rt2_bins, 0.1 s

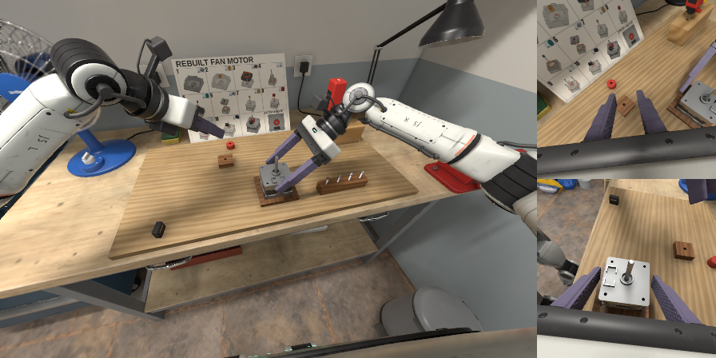R 498 -73 981, -8 71 -70, 99 12 0, 96. L 592 87 1071, 59 -39 -71, -55 -84 0, 38. Base. Camera 150 -10 1327, 69 -9 -72, -12 -99 0

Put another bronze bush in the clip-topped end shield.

0 128 128 138 128 128 128 64 128 128 128 128 128 128 179 128 128 128
